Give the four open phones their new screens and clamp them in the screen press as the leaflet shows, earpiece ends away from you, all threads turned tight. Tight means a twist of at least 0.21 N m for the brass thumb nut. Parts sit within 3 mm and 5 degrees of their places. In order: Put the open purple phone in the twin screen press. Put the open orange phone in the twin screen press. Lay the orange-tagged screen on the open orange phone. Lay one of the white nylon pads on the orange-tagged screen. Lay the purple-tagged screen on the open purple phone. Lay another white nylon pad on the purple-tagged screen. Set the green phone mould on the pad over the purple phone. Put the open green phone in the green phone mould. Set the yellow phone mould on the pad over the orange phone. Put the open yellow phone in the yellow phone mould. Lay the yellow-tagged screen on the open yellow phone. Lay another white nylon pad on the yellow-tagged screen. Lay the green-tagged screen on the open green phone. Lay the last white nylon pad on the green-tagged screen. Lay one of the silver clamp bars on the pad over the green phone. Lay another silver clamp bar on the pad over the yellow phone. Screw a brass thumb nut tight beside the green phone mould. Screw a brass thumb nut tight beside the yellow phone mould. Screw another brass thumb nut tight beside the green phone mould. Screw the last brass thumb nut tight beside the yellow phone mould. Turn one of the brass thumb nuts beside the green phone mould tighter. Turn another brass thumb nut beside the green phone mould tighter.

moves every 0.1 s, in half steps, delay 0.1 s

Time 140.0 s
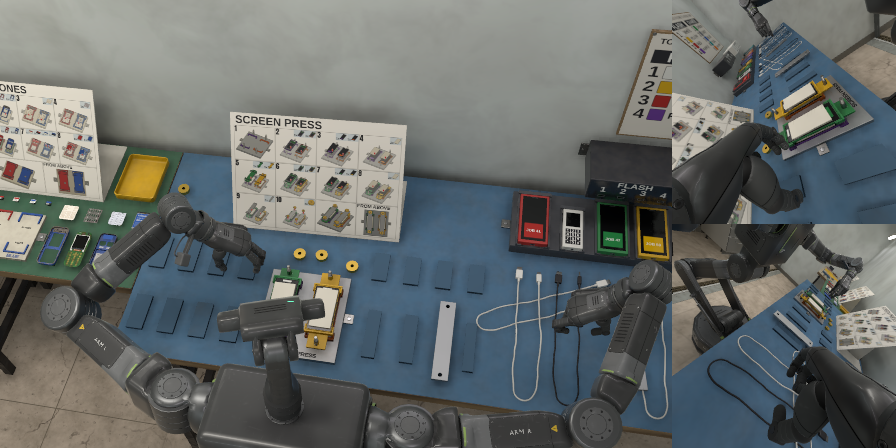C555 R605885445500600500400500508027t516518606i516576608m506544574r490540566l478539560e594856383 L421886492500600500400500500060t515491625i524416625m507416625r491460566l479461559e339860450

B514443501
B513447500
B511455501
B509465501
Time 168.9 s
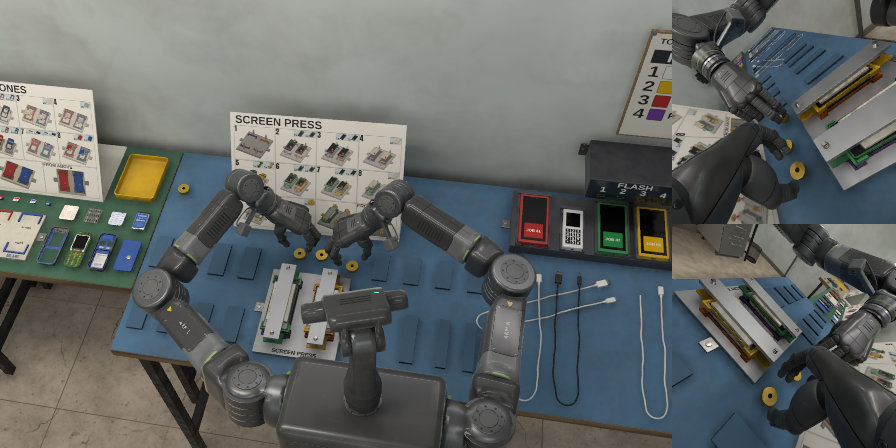C555 R484898504500600500400500491045t515516625i524577626m506577626r490540566l478539559e567859460 L452898514500600500401500517038t515479624i524427625m506426625r490460566l478461560e384866462

hold
L501498498
R501510498t500502499i500497499m500499499 L503504499
R501532496t500506499i500494499m500497499r500500499l500500499e500512500 L506512495500502500500
R501546496t500502500i500497500m500498500r499500500l500500501 L508522496
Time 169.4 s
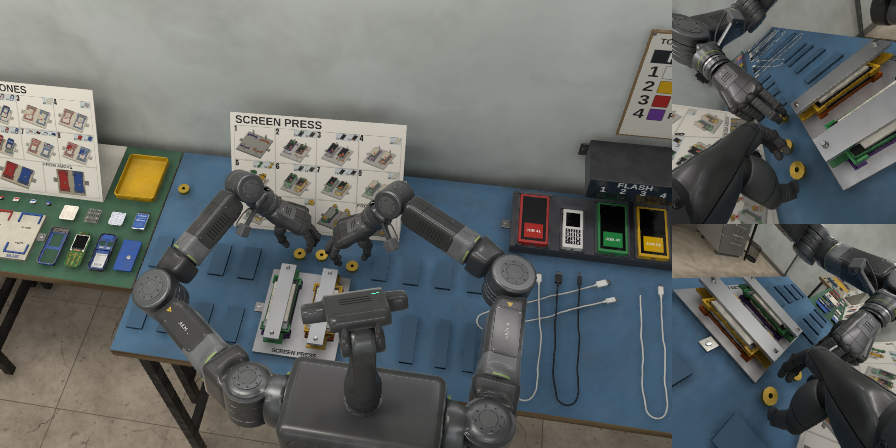C555 R484899504500600500400500491043t515518624i524575626m506576625r490540566l479539559e567859460 L452899514500600500401500517038t515479624i524427625m506426625r490460566l478461560e384866462

R503542497t500502500i500499500r499500500l500500501 L506528495
R501528496t500506500i500497500m500497500r500500498l500500499 L503530497
Rt500501500i500501500m500499500r501500500l501500500 L501530496
Rl501500500 L501524498
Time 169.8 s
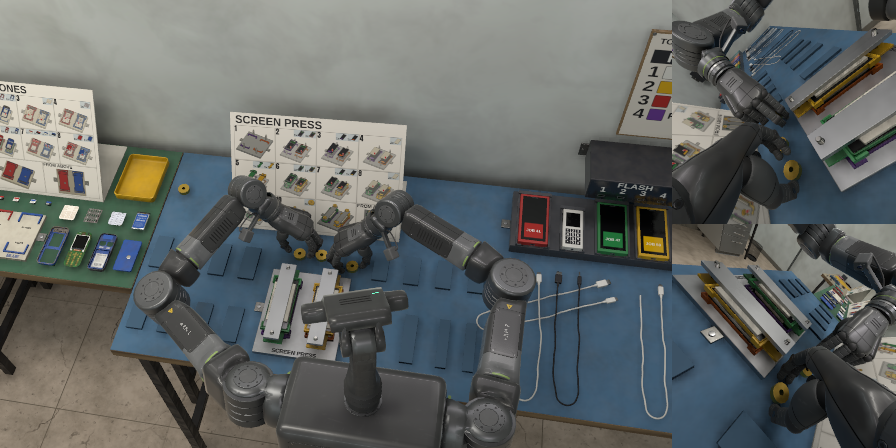C555 R484907504500600500400500491034t515523624i524571625m506573625r490540565l479539559e568863460 L453904514500600500402500518038t515479624i524427625m506426625r490460566l478461560e384868461

Rr500500501l500500501
R503498499
Rt500499500 L503500497
hold
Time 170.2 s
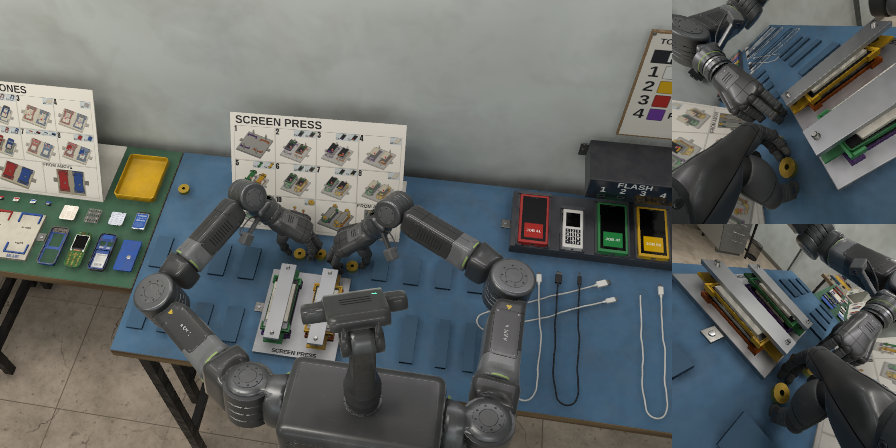C555 R484907504500600500400500491037t515521624i524573626m506573625r490540566l479539560e568863460 L452907514501600500402501518037t515479624i524427625m506428625r490460566l478461560e384869461

Lm500497501
hold
Rt500502500i500496500m500498500 Lt500497500i500503500m500500501
Rt500505500i500494500m500495500 Lt500495500i500505500m500503501
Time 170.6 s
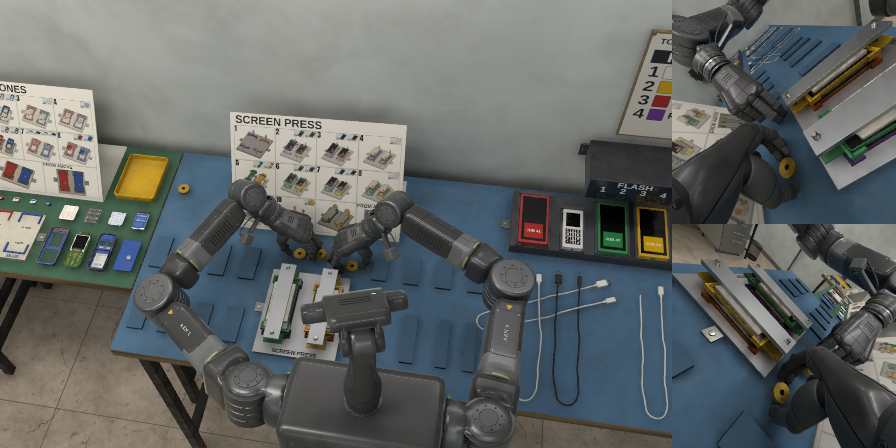C555 R484907504500600500400500491038t515521624i524573626m506573625r490540566l479539560e568863460 L452907514501600500402501518037t515479624i524427625m506429625r490460566l478461560e383869461

Ri500494500 Lt500495500i500505500m500504501
Rt500504500i500494500m500495500 Lt500495500i500505500m500504500
Rt500504500i500494499m500495500 Lt500496500i500505500m500505500
Rt500498500i500493499m500495500 Lt500501500i500505500m500505500
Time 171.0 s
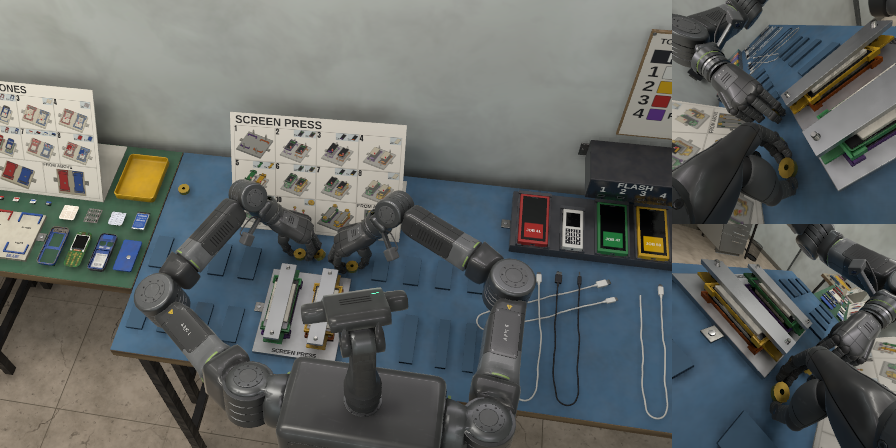C555 R484907504500600500400500491027t515525624i524567626m506568625r490540566l479539560e568863460 L452907514501600500402501518026t515474625i524433626m506433625r490460566l478461560e384869461

Ri500499500m500495500 Lt500499500i500501500m500501500
Rt500503500i499499500m500500499 Lt500494499i499502499m500501499r500500499l501500499
Rt501510498i499498499m500500499r500500498l500500498 Lt501488497i499503498m500502498r500500497l501500497
Rt500508499m500499499r500500497l501500497 Li499504499
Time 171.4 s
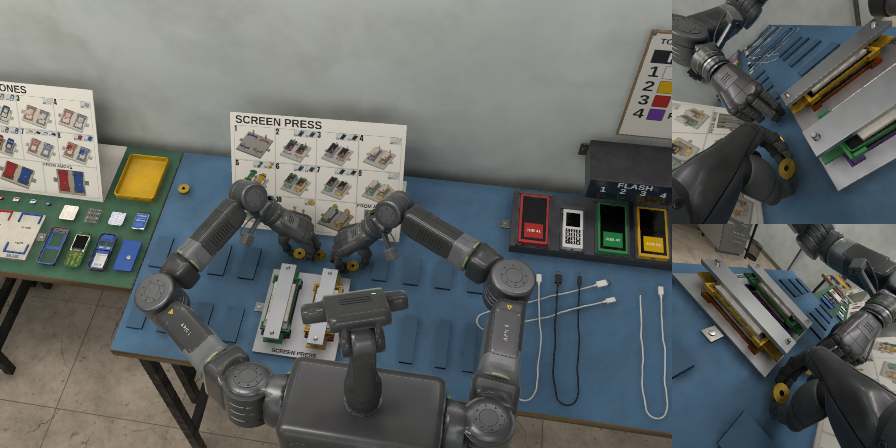C555 R484907504500600500400500491026t515523624i524564626m506564625r490540566l479539560e568863460 L453907514500600500402500518025t515475625i524435626m506435625r490460566l478461559e384869461

R501496498i500496499m500497499 L501496498t501490498i500505499m500504499r500500497l501500497
R501486498r500500497l501501497 L501486498t501492498r500500497l501500498
R501472498t500506499r500500497 L501476498l501500498
R501448496l500500498 L503466499502500501500m500505498r500500497l500500498
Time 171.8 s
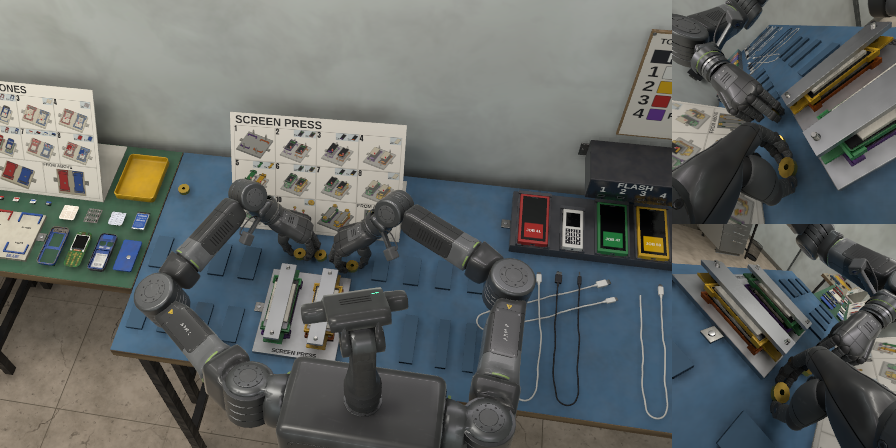C555 R484906504500600500400500491024t515526624i524564625m507565625r490540562l479540556e568863460 L452906514500600500402500518023t515472624i524434625m506435625r490460562l479461556e384869461

R504426489r500501497l500500498 L503462497
R507414464500494500500i499496499e513456498 L502456494500494500500i499505499r500499497l500500498
R509420436500488500500l500501498e528458492 L500450494500488500500
R504446407500482500500t501507498m500497499r500501499e535474490 L498444487500480500500
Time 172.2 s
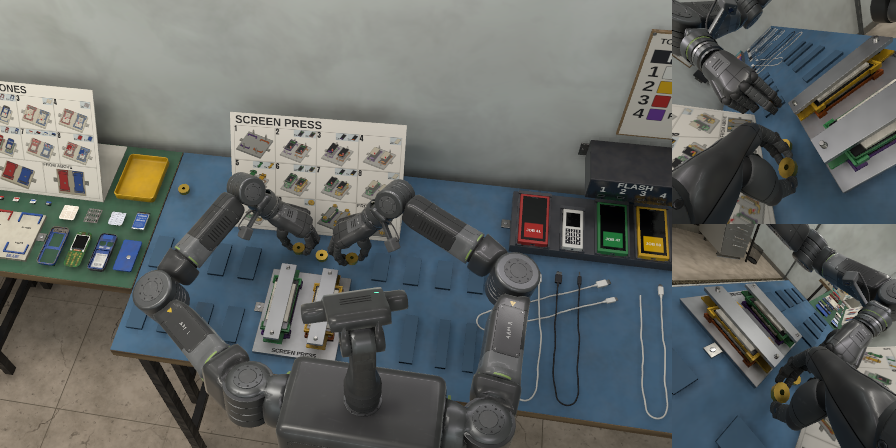C555 R485893500500600500401500489024t515526624i524564625m507565625r490541559l479540554e569857460 L452899514500600500401500516023t515473624i524435625m506435625r490460559l479461553e384867461

R495474387500478500500t501508498m500496499r500501498e530492491 L496444480500476500500t500491498m500504499r500499498l500499499
R476494382498476499500i499495499l500501499e514500496 L492454466500474500500
R456498386498476499500r499501498e491498503 L488464457500474500500
R440500391498476499500l500501499e470498509 L486480450500474500500t501491498r499499499l500499499
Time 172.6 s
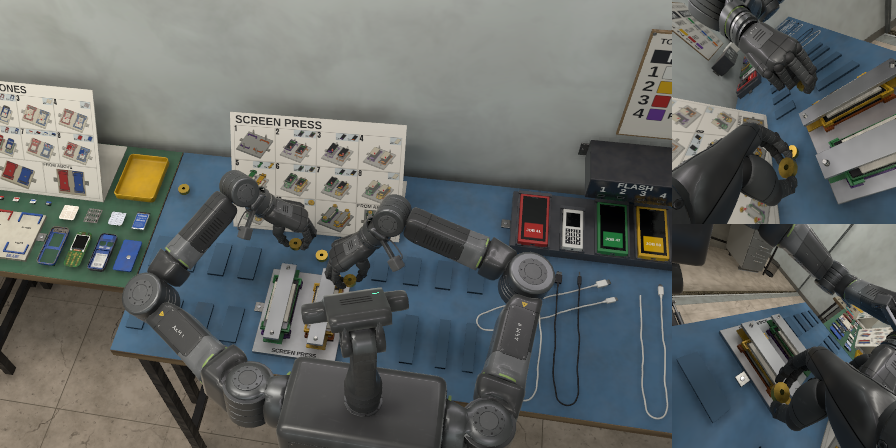C555 R482888480500600501403500475023t515526624i524564625m507564625r490542557l478541552e575853458 L451890510500600501400500501023t515473624i524435626m506435625r490459557l478460552e379863458

R435500394500478500500e458496512 L485490447500476500500
R436498396499480502500e452496512 L488498452500480500500
R441500400499482502500e448496513 L490502459498486499500
R452504420499486502500e453498510 L494506471498492499500
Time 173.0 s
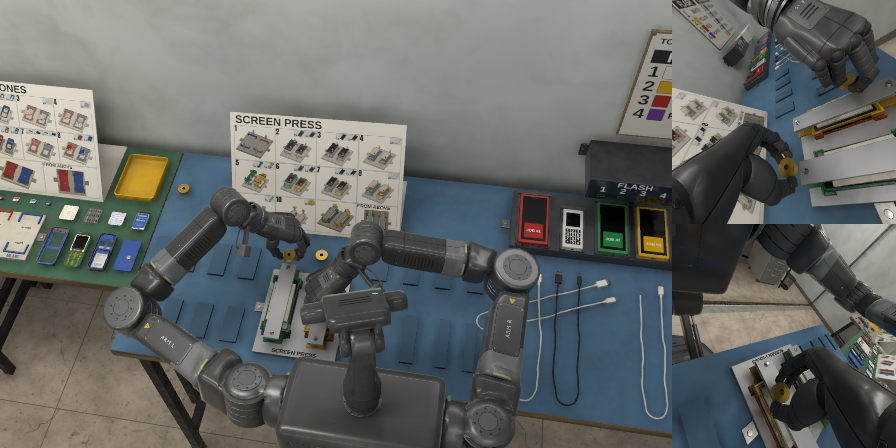C555 R470889460500600501408500462023t515526624i524564626m507564625r490543556l478542551e568852460 L448889501500600501401500486023t515473624i524435626m506435625r490458556l478459551e371861449

R466510441e469500507 L496508480
R483508467 L501506490
hold
hold
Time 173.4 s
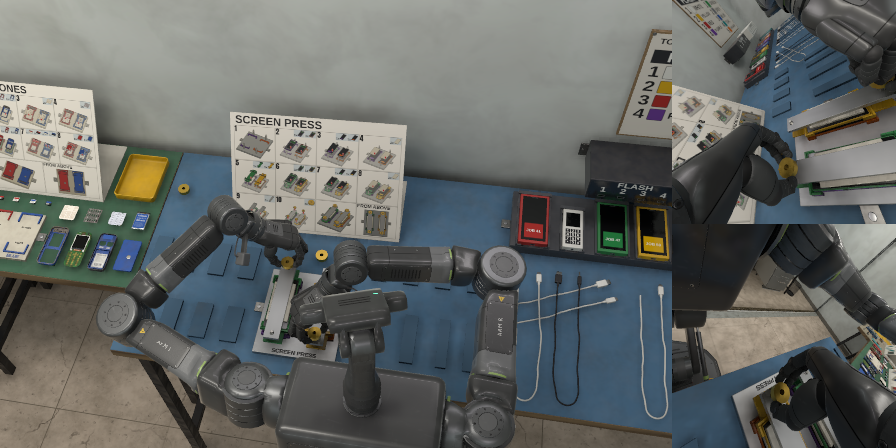C555 R464890451500600501409500458023t515526624i524564626m507564625r490543556l478542551e562852461 L447890497500600500401500483023t515473624i524435626m506435625r490458556l478459551e369861445

R501498498
hold
R501502498 L499500497502500501500
R503508497498502499500 L501508498
R504510499 L501510498
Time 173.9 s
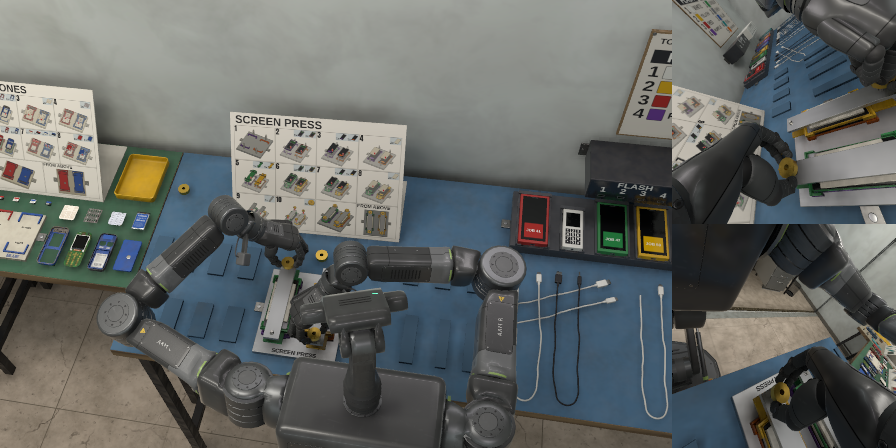C555 R464890451499600500409500458023t515526624i524564626m507564625r490543556l478542551e561852461 L447890497500600500401500483023t515473624i524435626m506435625r490458556l478459551e369861445

R504508501 L504508501
R504504501 L504502501
R505500497 L505500497
R504498495 L504498495
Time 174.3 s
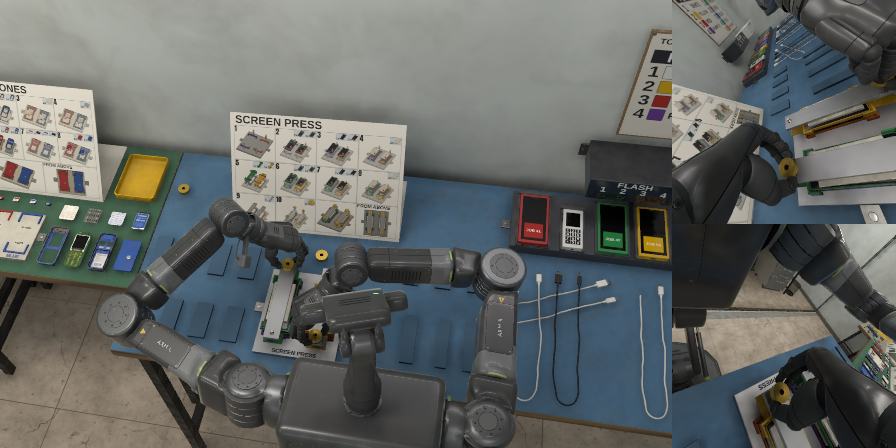C555 R464893451500600499409499458023t515526624i524564626m507564625r490543556l478542551e562853461 L447892498500600500401500483023t515473624i524435625m506436625r490458556l478459551e369862445

R502498494 L502498494
R499500496 L499498496
R497500497 L497498497
hold
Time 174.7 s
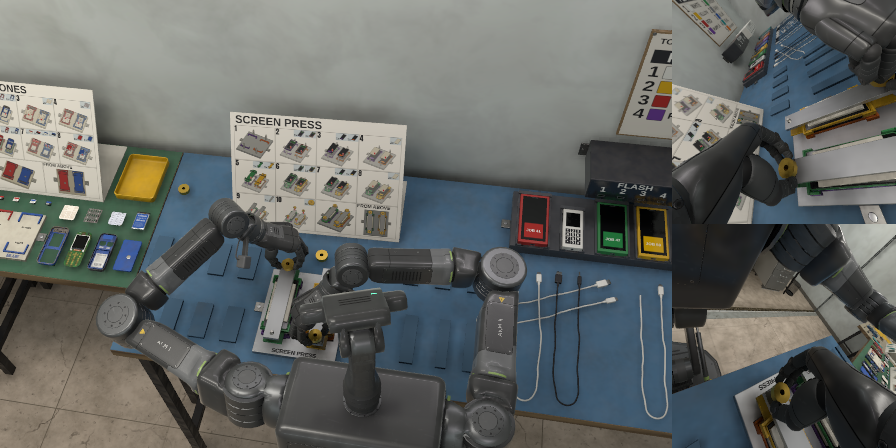C555 R464893451500600499409499459023t515526624i524564626m507564625r490543556l478542551e562853461 L447892498500600501401500483023t515473624i524435625m506435625r490458556l478459551e369862445

R501500498 L501500498
R503500499t500509499m499498500 L503500499
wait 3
Rt500507498i500497499m500498499 Lt502493499i499504499m500503499r500499500
R504500495t500502500i500499500m500499500 L502500501t501498500i500501500m500501500
R511500478t500499500i500501500m500501500 L498498520t500501500i500499500m500499500r500501500
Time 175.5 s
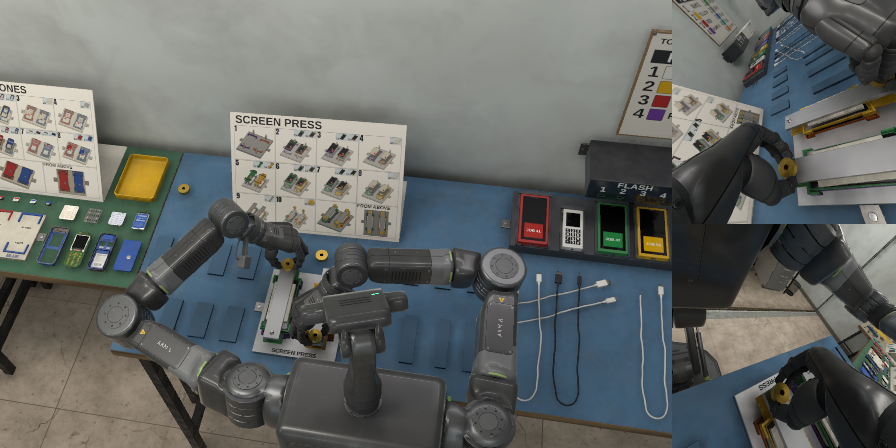C555 R464893451500600499409499458023t515526625i524563625m506564625r490543556l478542551e562854461 L447893498500600501401500483023t515473624i524435626m506435625r490458556l478459551e369862445

R522498463t500498500i500501500 L488498538t500501500i500498500m500498500r500501500
R537496474t501498500i500503500m500501500 L473496533t499502500i500499500m500497500
R542496505t500497500i500503500m500502500 L461496503t499503500i500499500m500497500
R516498551t500495500i500507500m500506499r500499501l500499501 L476496449t500506500i500495500m500494500r500500501l500501501
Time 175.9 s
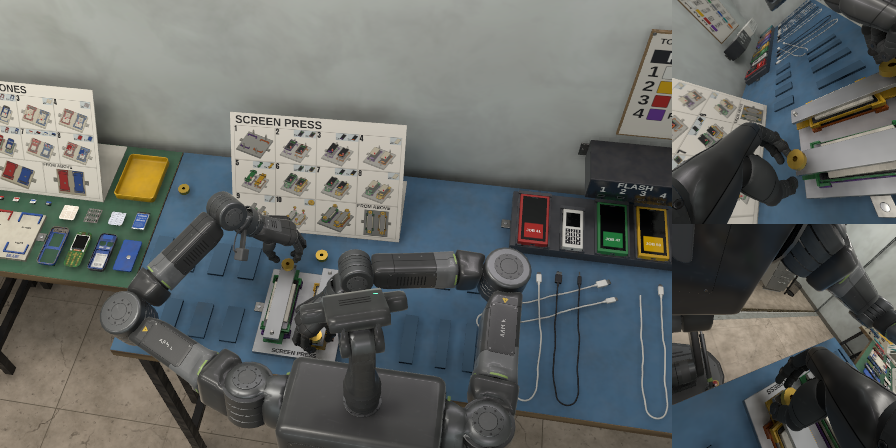C555 R467893446500600500409500458027t515524625i524565625m506567626r490543556l478542551e565853461 L445893503500600500401500483027t515474624i524432626m506433625r490458556l478459551e370863447

R477500581501500498500t500494500i500509500m500504498r500499504e466502508 L505498411t500506500i499495499m500492500r500502503l501502503
R435500560t500496500m499497497l500499503 L550502421i501503498r500501506l501501505e490490484
R420498509m499493497r500499507l501498506e423468512 L575502469497502501500i500507498l501501504
R456498438m500498500e463454503 L559498546t500501500m501505499r500500503
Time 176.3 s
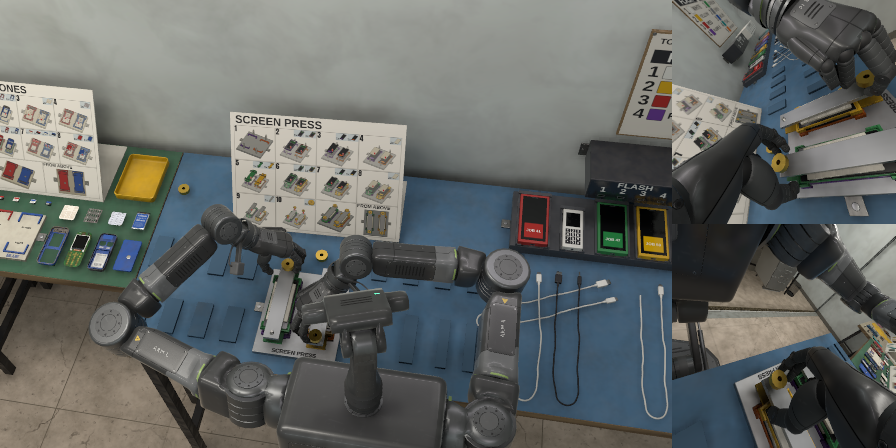C555 R465893456500600499409500458045t515518625i525579626m506577625r490541559l478541553e562854462 L445893492500600501402500483044t515481625i524422626m506420626r490460559l479461554e366861440

R514500414t500501500r500499505l500500503e518458495 L516498584i500501501m500501500r500500502l500500502
R570498444r500500502l500500502 L456496566r500500502l500500502
R585498491t512508500 L428496515t492492499r500500502
R547496557t507507500 L440496444i500501500r500500502l500500502
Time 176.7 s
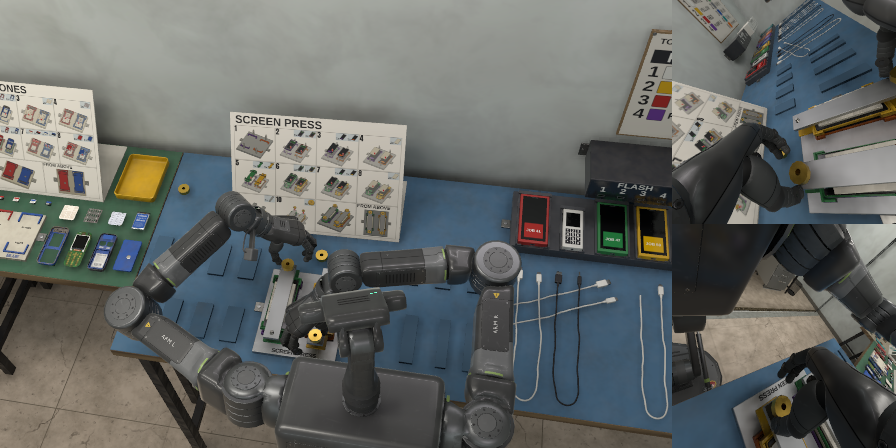C555 R463893446500600500409500458048t510513625i524575626m506575625r490540566l478540558e561848461 L449893503500600500401500483045t516484625i524424626m506425625r490460563l478461557e372862450

R488498584t502502500l501500501 L485498407t500499500r500500502
R435500560t499500500e431502514 L546500426
R420500507m499490498 L576504478i500508499m501508498
R456498438t499499500m500498500 L562498549i500502500m500506499l501500500
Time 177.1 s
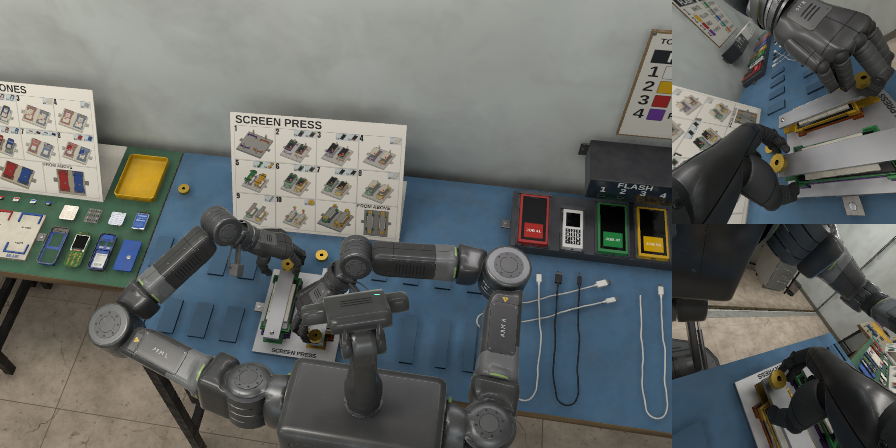C555 R466893455500600499409499458046t516519625i526582626m507579626r490540566l479539559e562851461 L444892493500600502402501483048t514481624i524422626m505416627r490460565l478461559e365861439

R515498412 L518498585i500500499m500501500e540508559
R568498442 L456496566i500499500e507496511
R585498491t512507501m500501500 L426494517t492491499
R545496558e540512493 L439496446
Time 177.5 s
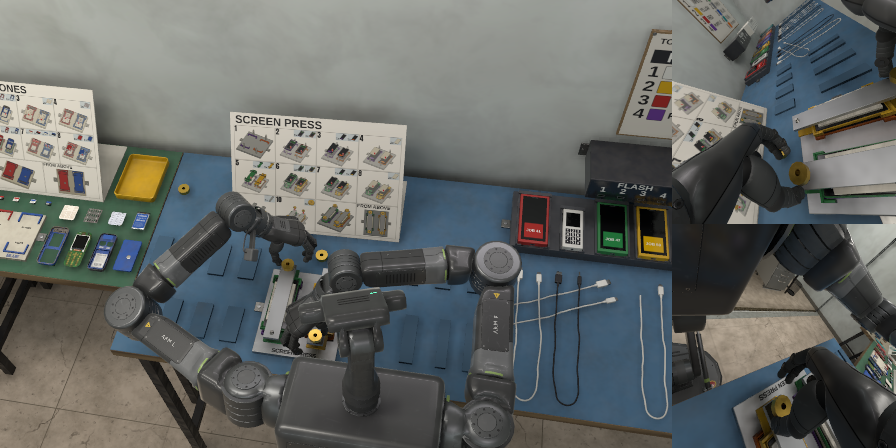C555 R463893446500600500409500458047t511513624i524575626m506575625r490541566l479539560e561848461 L449893503500600500401500483045t517485625i524425625m506425625r490460566l479461559e372862449

R489498582t501502500 L486498410t499499500
R436500558m499493499 L545502428t500501500
R421500505t499500500m499491499 L577502476i500509499
R456498438m500498500e459480504 L563498547i500502500m501506499
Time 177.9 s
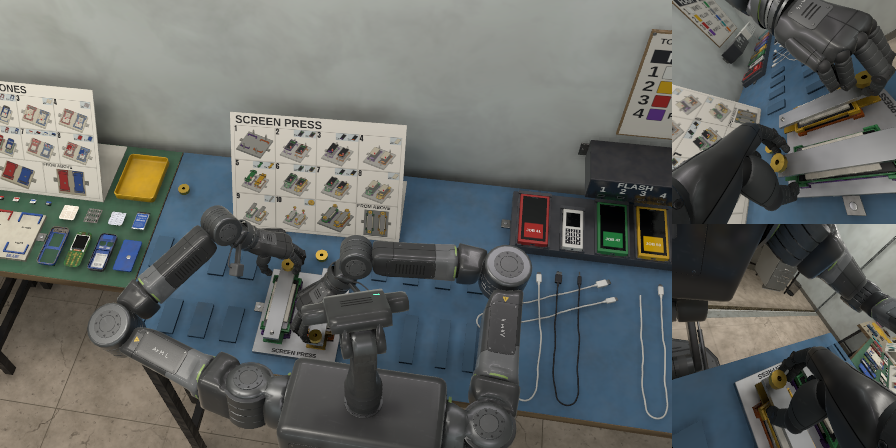C555 R465893456500600499409500458045t516519625i525579626m506577626r490541566l479539560e562850461 L445893492500600501402500483045t515481624i524423626m506420626r490460566l479461559e365861439

R515498412e512476495 L518496585m500501499
R568498444m500501500e562486488 L456496566i500499500
R585498489t512507500 L426496517t493491500m500499500
R547496559 L439498446t498496500
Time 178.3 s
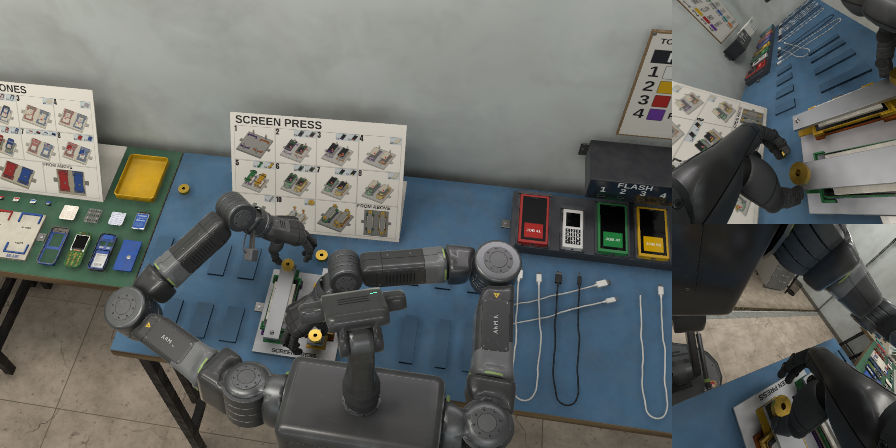C555 R463893446500600500409500458047t511513625i524575626m506575625r490541566l479539560e561847461 L449893503500600500401500483045t516485624i524425625m506425625r490460566l479461559e372863450

R489498582t501502500 L486498410t500499500
R436500558t499500500 L546502426
R421500505m499491498e421490513 L574502477i500509500m501508499e525504539
R456500438i499495499m500498499e459478504 L562498549i500502500e545510571
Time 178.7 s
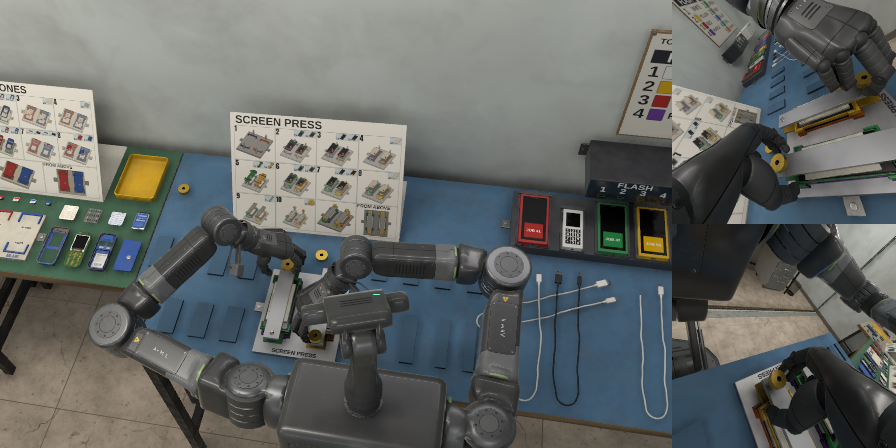C555 R465893456500600499409500458044t516519624i525579626m506577626r490541566l479539560e562850461 L445893492500600501402500483045t515482624i524423625m506420626r490460566l479461559e365861439

R513498412i500499500e514474496 L518496585e540508559
R568498442e564490489 L457496564i500499500m501500500e506502508
R585498491t512507501m500501501e580506485 L426496515t493491499m500499500
R547498557t507507500 L439496446
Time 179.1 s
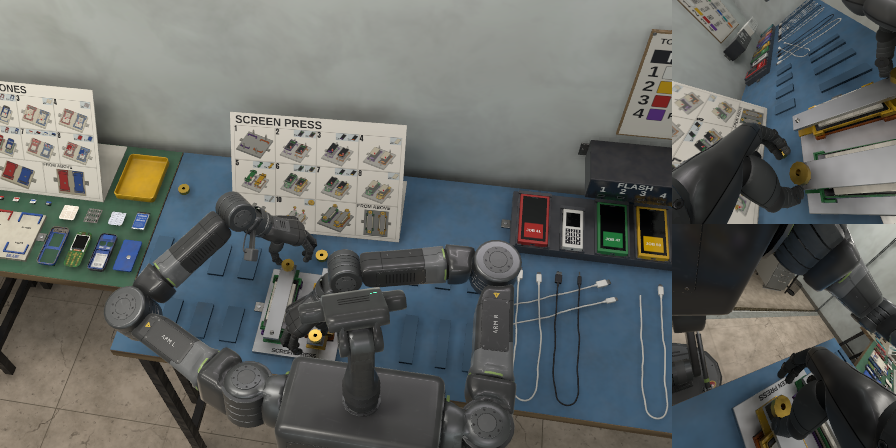C555 R461893447501600500409501458051t506509624i524575625m506575625r490541566l479539560e561847461 L451893502500600500402500482047t518487625i524426625m506425625r490460566l479461559e372863450

R489498582t501502500 L487500408t500499500
R436500558t499500500m499494499 L546502426
R421500505m499491498 L574504477i500508499m501508499
R456500438i498495499m500498499e461478505 L562498549i500502500m501506499
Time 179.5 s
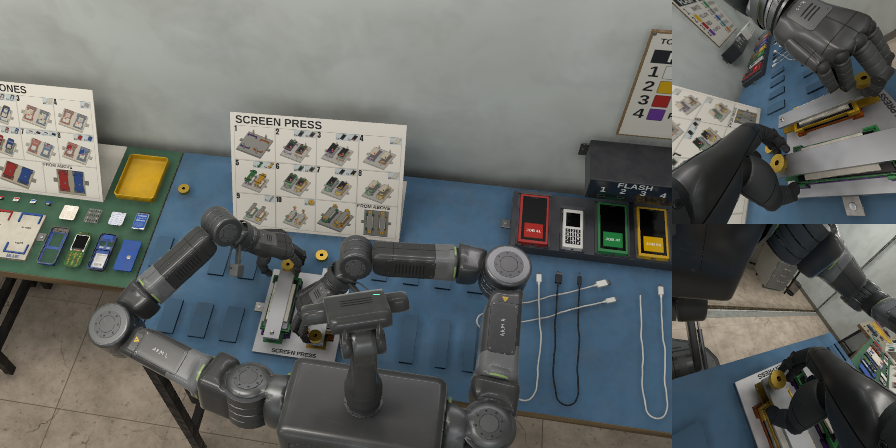C555 R465893456500600499409500458044t516519624i525579626m507577626r490541566l479539560e562850461 L445893492500600501402500483045t515482624i524424625m506420626r490460566l479461559e365861439

R515498412i499499500 L518496585i500499500m500501500
R570496442 L458496567i500499500
R585498491t512507501 L426496517
R547498557t507507500 L439498446t498497500e450480426
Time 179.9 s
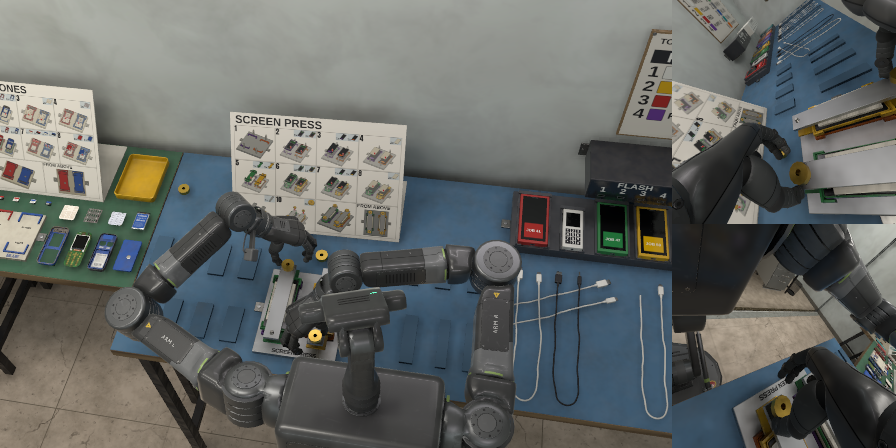C555 R461893447501600500409501458050t505509624i523575625m506575625r490541566l479539560e561847461 L450893502500600500402500482048t519488625i524425625m506425625r490460566l479461559e372863450

R489498582t501502500 L484498409
R436500558 L546500426
R421500505m498491499e425488512 L577502476i500509500
R456500438m499498500 L562498549i500502500m501506499
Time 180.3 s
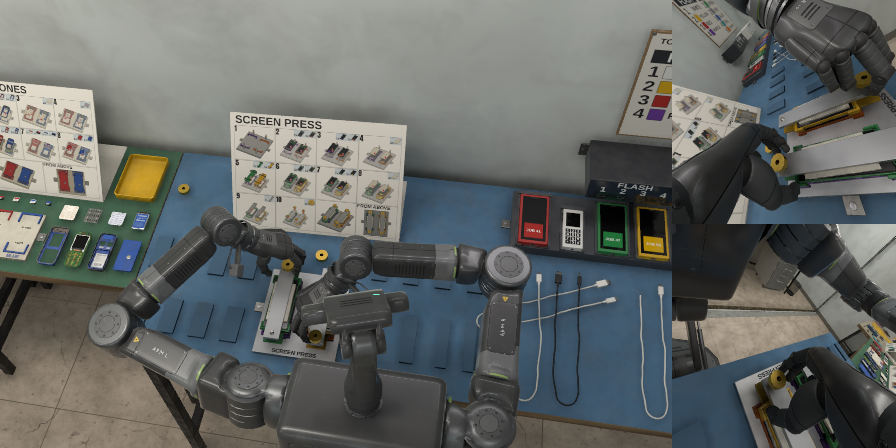C555 R466893455500600499409500458046t516519624i525582626m507578625r490541566l479539560e562850461 L444893493500600502402501482048t515482625i524422625m505416627r490460566l479461559e365861439

R515498412 L516496584m500502500
R568498442m500501500 L456496566i500499500m500501500
R585498491t512507501 L428496515t492491499
R547496557t507507500e542512492 L442498444t498497499m500499500
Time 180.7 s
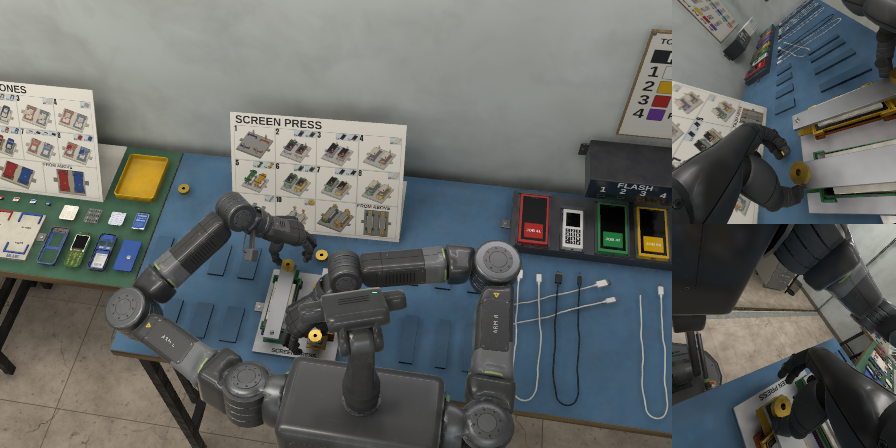C555 R463893446500600500409500458047t510513624i523575626m506575625r490541566l479539560e561847461 L449893503500600500401500483044t516484625i524425625m506425625r490460566l479461559e372863449

R489498582t501501500 L486498410t500499500
R436500558 L545500428
R420500507m500491499 L574502477i500508499m501508498e524504539
R456498438m500498500 L562500549i500502500m501506499
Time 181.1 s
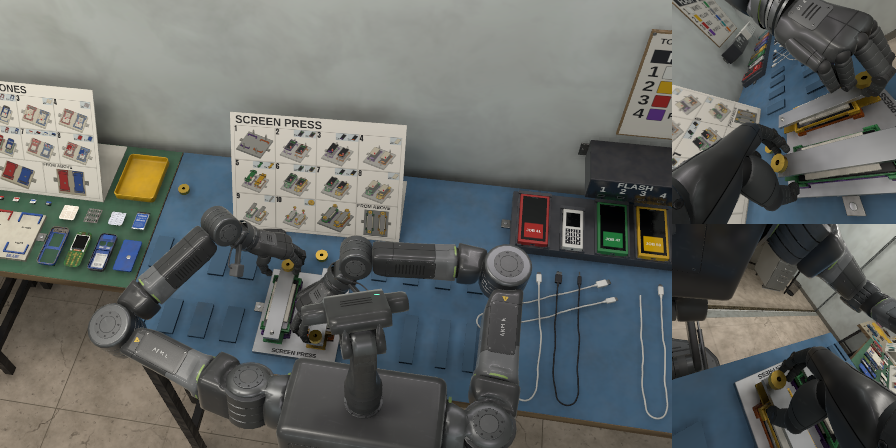C555 R465893456500600499409500458044t516519625i524579626m506577625r490541566l479539560e562850461 L445893492500600501402500483045t515481624i524423625m506420626r490460566l479461559e365861439

R510498409e509474497 L523496587m500501500
R530498423m500501500 L500496573i500499500
R519498452t513508501
Rt509513500 L501496503t498495499
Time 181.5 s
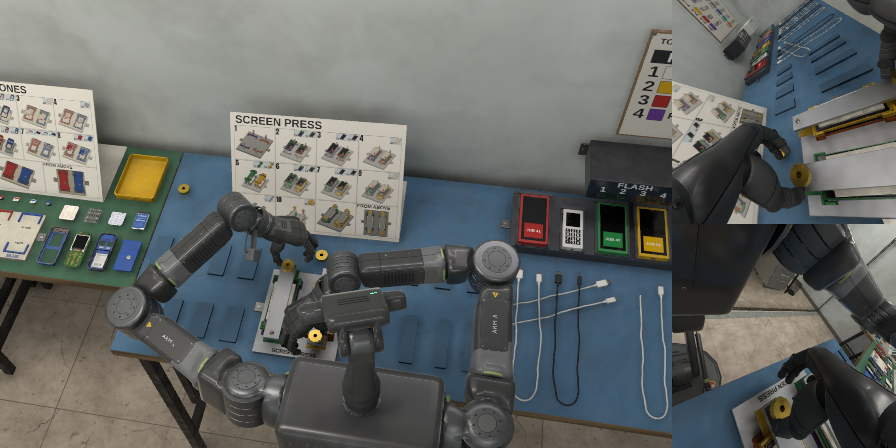C555 R460893447501600500409501458053t504507624i523575626m506575625r490541566l479539560e560846461 L451893502500600500402500482049t519489625i524425625m506425625r490460566l479461559e373863451

Rt502504500 Lt499499500
Rt499500500
Lt500501500
hold
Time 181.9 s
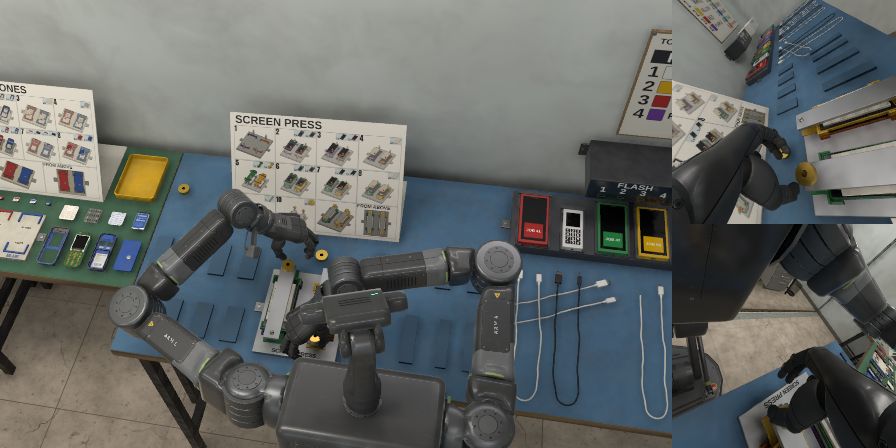C555 R461893443500600500409500458041t516520625i523575626m506575625r490541566l479539560e560846461 L451893504500600501401500483042t515481624i524425625m506425625r490460566l479461559e373864451

R504498499 L503498499
L503498499
hold
hold
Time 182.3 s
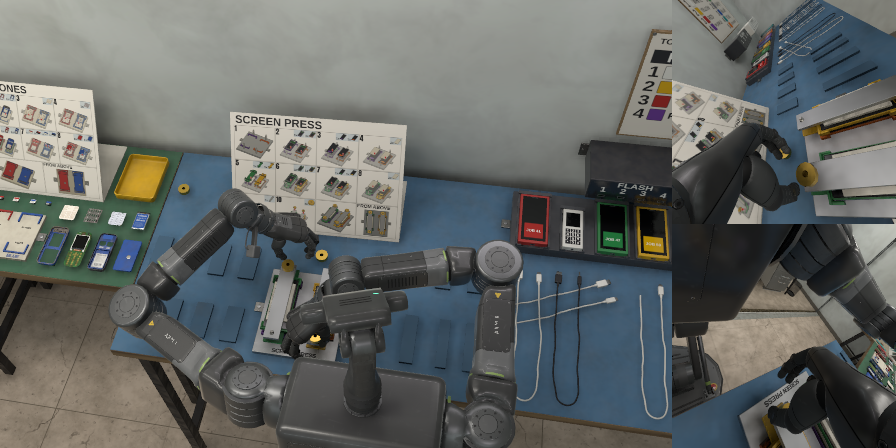C555 R462893443500600500409500458041t515519625i523575626m506575625r490541566l479539560e560846461 L452893505500600501401500483042t515482624i524425625m506425625r490460566l479461559e373864451

R539498516 L459498491
R568498538 L426498477
R547498571 L439496439
R491498583e479514506 L492496410
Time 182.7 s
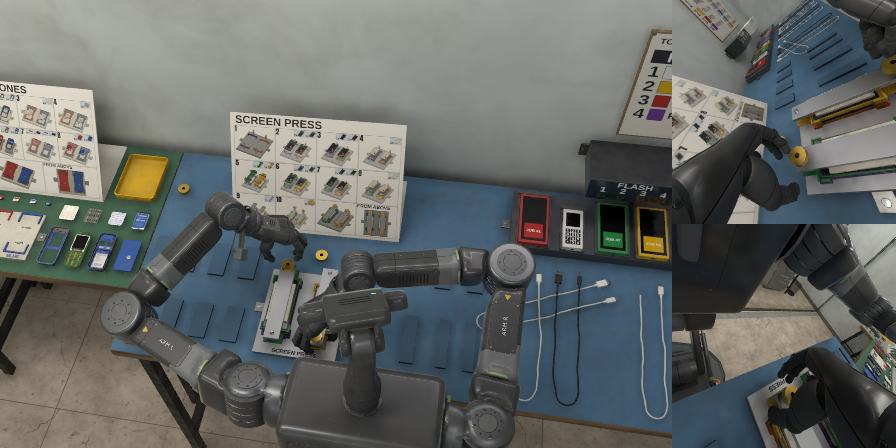C555 R469893448500600500409500458043t515519625i523575626m506578626r490541566l479539560e566848460 L443893502500600501402500483043t515482624i524424625m506425625r490460566l479461559e370863447

R439500556e431500514 L548500425
R421500505m499490499 L577502476i500509500
R455500436i499495499m500498500 L562498549i500502500m501505499
R513498412 L517496587e540508559
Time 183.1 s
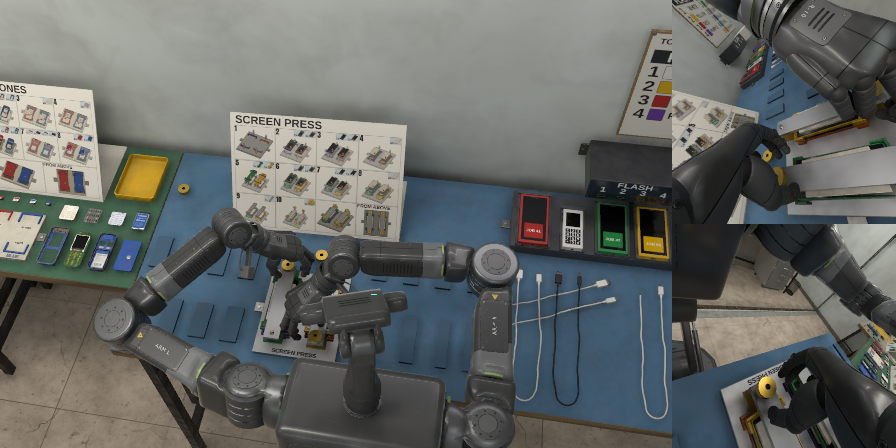C555 R459893454500600499409500458041t515518625i523575626m506574625r490541566l479539560e558849462 L451894493500600501401500483042t515482624i524425625m506424625r490460566l479461559e367862443

R568496442m500501500 L456494566i500499500m501500500
R585498491t511507500i500501500m500501500e578502484 L426496517t492490500
R545498556e538512493 L441496446t498496500
R487498582t501501500e479516506 L486498410m499500500
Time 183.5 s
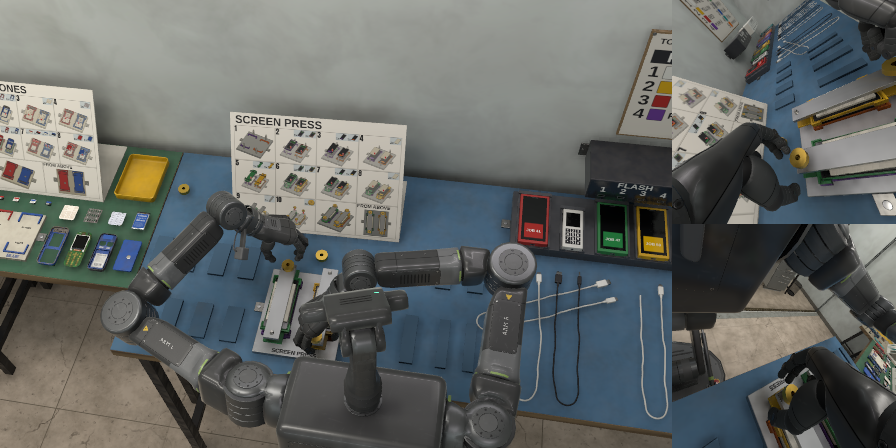C555 R470893448500600500409500458043t515518624i523575625m507578626r490541566l479539560e566847460 L443893502500600501402500483043t515482625i524425625m507425625r490460566l479461559e370863447

R435500560t499500500m499493499e428506515 L546500426
R420500507i498493500m499490498 L576502478i500508500m501507499
R456498438m500498500 L562498549i500502500m501506499
R513498410i500499500 L518498585m500501500
